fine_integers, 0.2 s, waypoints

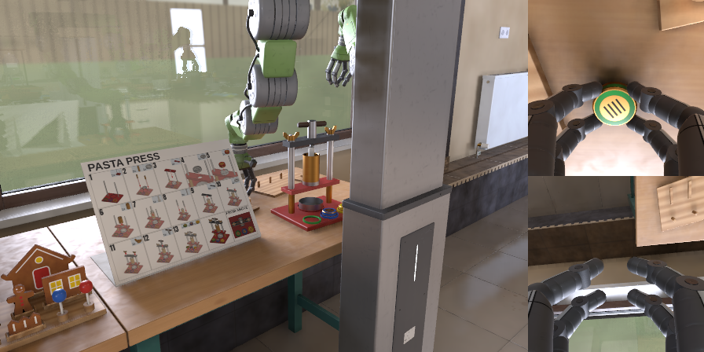R 536 -513 384, 24 -3 -97, 9 100 0, 22, tips 18 -19 146, 18 19 147, -18 19 147, -18 -19 147. L 541 -9 21, 0 0 -100, 0 100 0, 22, tips 19 17 146, 18 -21 146, -18 -21 146, -18 19 146. Base. Camera -649 826 509, 75 -60 -28, -63 -78 -2
53556,-51270,38390,1326,28963,-210,2206,1846,-1909,14614,1842,1897,14671,-1842,1940,14666,-1842,-1879,14654,54115,-876,2069,-34,-31415,-61,2229,1944,1742,14574,1842,-2087,14613,-1842,-2105,14611,-1842,1870,14576,0,0,0

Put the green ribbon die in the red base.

53520,-51261,38410,1325,28961,-213,2259,1851,-1908,14619,1842,1852,14665,-1842,1916,14661,-1842,-1993,14630,54075,-861,2757,37,-31411,-66,786,1820,-336,13592,1842,1091,13119,-1842,1034,13116,-1842,-1176,13107,-16,1,0
